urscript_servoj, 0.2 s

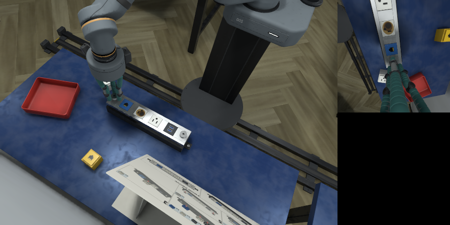R joints 42 -20 54 73 -16 61 -163, 607 -278 83, 1 0 -100, 83 56 1, 23. Torso joints 777. Camera 916 53 751, -46 -18 -87, -49 87 8
servoj([0.7307, -0.3455, 0.9503, 1.2763, -0.2805, 1.0575, -2.8374])
rq_move(210)
set_torso([0.777])

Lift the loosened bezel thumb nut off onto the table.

servoj([0.7088, -0.3259, 0.9117, 1.2658, -0.3012, 1.1163, -2.7298])
rq_move(221)
